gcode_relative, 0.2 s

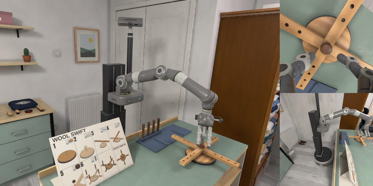R 803 66 141, 0 0 -100, 46 -89 0, 50, tips 0 -38 176, 30 124 158, 0 35 178, -30 124 157. Base. Camera 1265 -997 710, -69 68 -25, 70 72 4

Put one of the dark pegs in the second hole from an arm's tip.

G91 G1 X-8.4 Y-3.0 Z2.4 A0.0 B0.0 C0.0 S41.7
M100 (thumb) 0.0 5.1 0.1
M100 (middle) 0.0 -4.1 0.2
